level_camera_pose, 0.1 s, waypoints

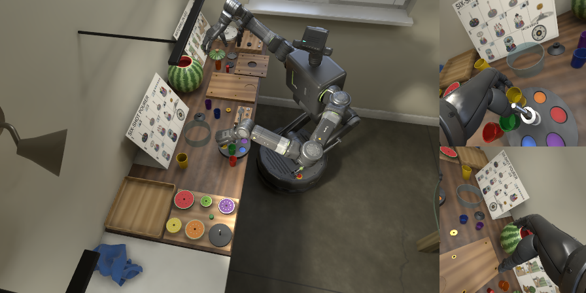R -47 993 1289, 0 100 0, -89 0 -46, 96, tips 15 -12 123, 21 106 124, 4 106 125, -13 107 122, -28 104 102. L -18 1232 858, 0 97 25, 100 1 -1, 21, tips 15 -21 124, 15 -68 126, 6 -45 63, -10 -42 56, -22 -42 51. Base. Camera 1314, -2 83 55, 100 3 0
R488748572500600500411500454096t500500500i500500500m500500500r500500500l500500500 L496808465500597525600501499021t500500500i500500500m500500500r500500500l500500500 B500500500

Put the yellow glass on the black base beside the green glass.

L495808465500597525600501499006t501485497i502514496
